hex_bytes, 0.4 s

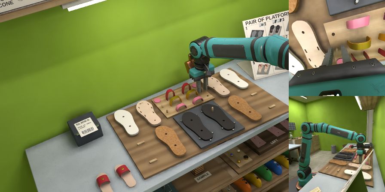R 166 887 1240, 0 100 0, -90 0 -43, 25. Camera 1746, -8 58 81, 99 13 0

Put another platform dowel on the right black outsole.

800800800800800800FED
